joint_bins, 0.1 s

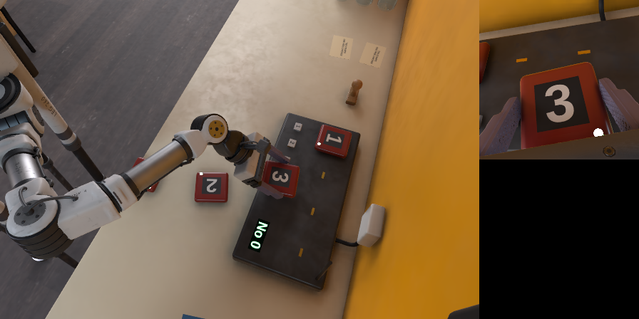R joints 42 104 -90 107 -123 62 71, 878 127 93, 75 11 -65, 13 -99 -1, 87. Torso joints 571. Camera 926 -293 854, -18 49 -86, 94 35 0

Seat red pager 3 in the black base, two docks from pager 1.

122 126 126 114 129 127 126 167 128
